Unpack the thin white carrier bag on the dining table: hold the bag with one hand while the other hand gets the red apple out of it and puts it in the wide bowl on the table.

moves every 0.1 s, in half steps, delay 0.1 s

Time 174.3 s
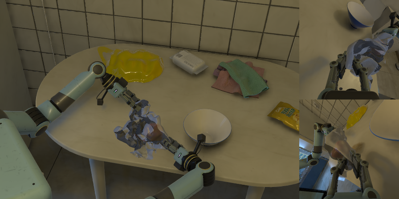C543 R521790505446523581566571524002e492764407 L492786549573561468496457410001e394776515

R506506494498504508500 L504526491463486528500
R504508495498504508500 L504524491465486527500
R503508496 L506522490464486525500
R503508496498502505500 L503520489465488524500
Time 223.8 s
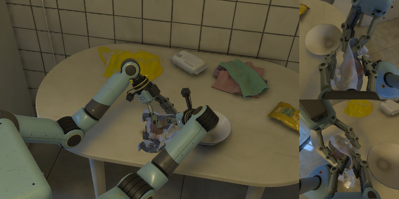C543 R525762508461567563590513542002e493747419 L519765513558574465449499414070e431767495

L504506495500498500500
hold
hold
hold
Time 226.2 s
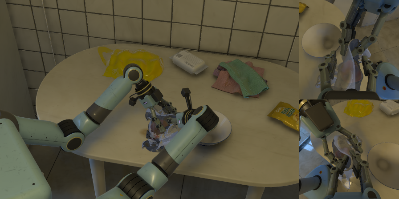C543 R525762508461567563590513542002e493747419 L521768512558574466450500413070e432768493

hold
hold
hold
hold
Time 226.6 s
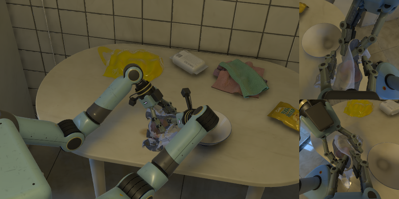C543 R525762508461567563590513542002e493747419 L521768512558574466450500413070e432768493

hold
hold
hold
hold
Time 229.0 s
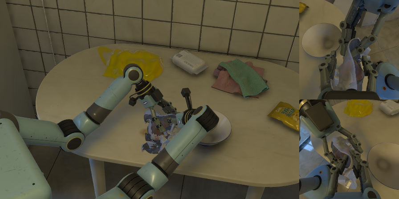C543 R525762508461567563590513542002e493747419 L521768512558574466450500413070e432768493

hold
hold
hold
hold
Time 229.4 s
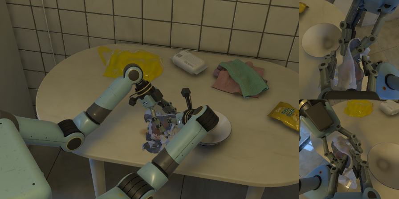C543 R525762508461567563590513542002e493747419 L521768512558574466450500413070e432768493

hold
hold
hold
hold
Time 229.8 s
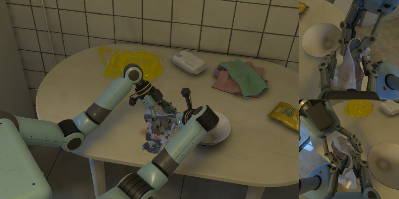C543 R525762508461567563590513542002e493747419 L521768512558574466450500413070e432768493

hold
hold
hold
hold
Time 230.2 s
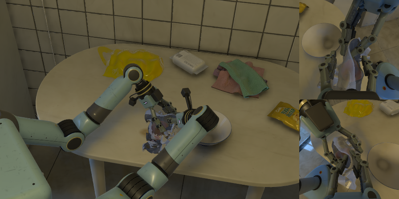C543 R525762508461567563590513542002e493747419 L521768512558574466450500413070e432768493

hold
hold
hold
hold
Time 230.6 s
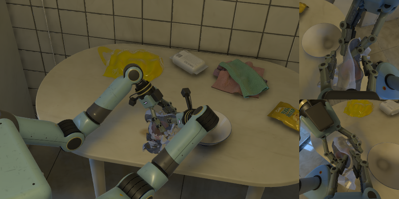C543 R525762508461567563590513542002e493747419 L521768512558574466450500413070e432768493

hold
hold
hold
hold
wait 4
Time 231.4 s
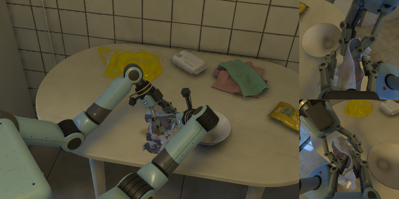C543 R525762508461567563590513542002e493747419 L521768512558574466450500413070e432768493

hold
hold
L499502498500500500490
L499506498500500500480
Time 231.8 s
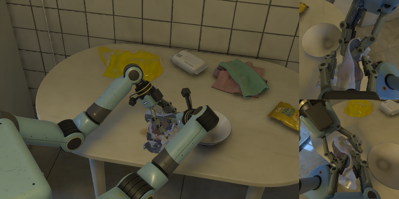C543 R525762508461567563590513542002e493747419 L521768512558574466450500413070e432768493

L499508498
L500508500500500500477
L500506500
L497504499500500500490
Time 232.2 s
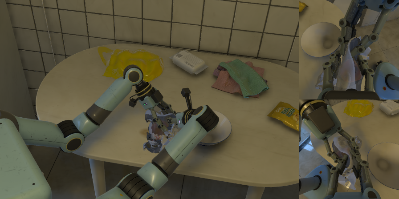C543 R525762508461567563590513542002e493747419 L521770511558574466450500413044e431769492

R499496498 L497504499502500499490
R499494498 L496504500502500499490
R501492497 L495504503500504500500
R504490495 L493506504497510499500
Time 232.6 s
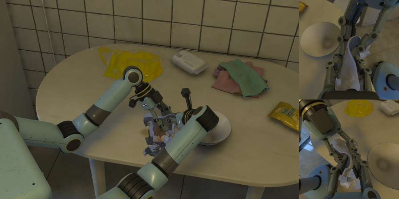C543 R525762508461567563590513542002e493747419 L521770511558574467450500413028e431770492

R507488496 L492508502499512498500
R509486495 L491510500499512498500
R509484495 L489512501497514499500
R510482494 L489514504497512499500
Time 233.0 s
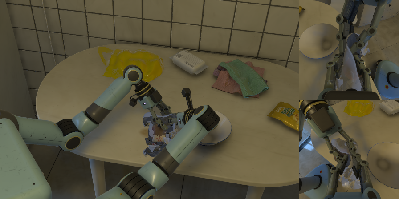C543 R526762508460567562589513543002e494746418 L521770512557572462444501417026e430769494

L490514503498508501500
hold
hold
hold
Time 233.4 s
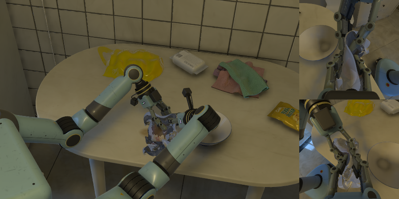C543 R526762508460567562589514543002e494746418 L520771512556571457439500421026e430768496

hold
hold
hold
hold
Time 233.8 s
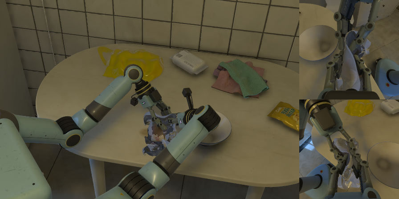C543 R526762508460567562589514543002e494746418 L520771512556571457439500421026e430768496

hold
R507486496 L494508501502500503507
R505490497 L496506500502500503514
R503494498 L496504500
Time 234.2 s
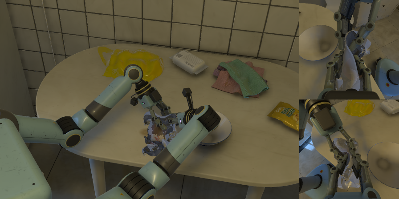C543 R526762508460567562589514543002e494746418 L520771512556571457439500421028e430768496

R501500497 L497500499501500502519
R499500498 L495500498500504500500
L494500497500508500527
L492502498500510500500
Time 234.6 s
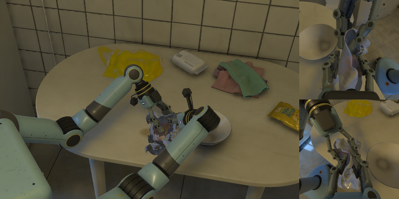C543 R526762508461567563590513542002e494747418 L519771512555572457438500422057e430768496

L492502498500510500528
L490504499500510500500
L490502499500508500500
L493502499500506500500
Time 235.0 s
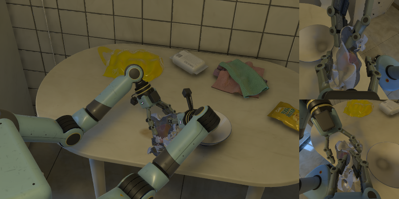C543 R526762508461567563590513542002e494747418 L518772512551572453432500426091e430767497

hold
hold
hold
hold
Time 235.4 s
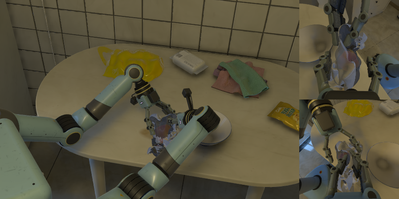C543 R526762508461567563590513542002e494747418 L517773512550572452431500428092e430767498

hold
hold
hold
hold
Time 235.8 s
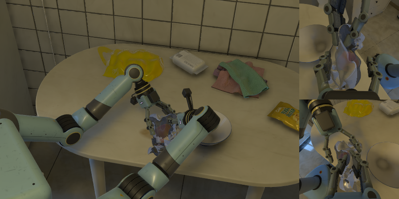C543 R526762508461567563590513542002e494747418 L517773512550572452431500428092e430767498

hold
hold
hold
hold
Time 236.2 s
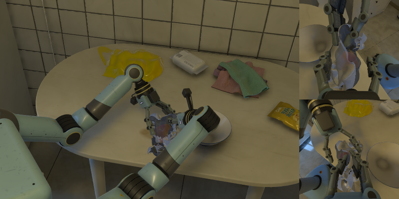C543 R526762508461567563590513542002e494747418 L517773512550572452431500428093e430767498

hold
hold
hold
hold
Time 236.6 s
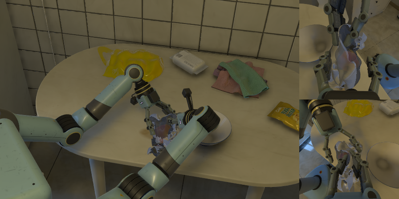C543 R526762508461567563590513542002e494747418 L517773512550572452431500428093e430767498

hold
hold
hold
hold
